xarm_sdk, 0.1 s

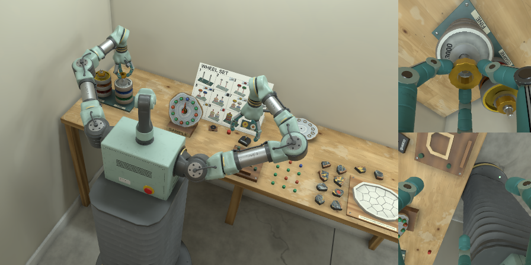R 352 -333 311, 0 1 -100, -99 17 0, 110, tips 0 -63 147, 54 31 147, -54 31 147. L 590 413 201, 0 0 -100, -98 18 0, 35, tips 0 26 146, 22 -12 146, -22 -12 146. Base. Camera -842 -439 1409, 69 19 -70, 35 -93 10
right.set_servo_cartesian([352.2, -332.5, 311.4, 179.9, 0.3, -99.8])
right.set_gripper_position(656)
right.move_thumb(0.0, -63.1, 146.8)
right.move_index(54.4, 31.4, 146.7)
right.move_middle(-54.3, 31.1, 146.7)
left.set_servo_cartesian([589.8, 413.2, 201.5, 179.9, 0.1, -100.4])
left.set_gripper_position(206)
left.move_thumb(0.0, 26.2, 145.7)
left.move_index(21.6, -11.9, 145.7)
left.move_middle(-21.9, -11.9, 145.7)
base.move(0.0, 0.0, 0.0)

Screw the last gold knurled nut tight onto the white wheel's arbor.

right.set_servo_cartesian([352.5, -332.5, 311.4, 179.9, 0.4, -99.8])
right.set_gripper_position(658)
right.move_thumb(0.0, -64.1, 146.8)
right.move_index(55.1, 31.8, 146.6)
right.move_middle(-54.6, 31.8, 146.6)
left.set_servo_cartesian([588.6, 412.3, 184.1, 179.9, 0.0, -100.3])
left.set_gripper_position(120)
left.move_thumb(0.0, 14.9, 141.3)
left.move_index(9.3, -4.2, 140.3)
left.move_middle(-9.9, -1.9, 139.7)
base.move(-0.2, 0.1, 0.0)
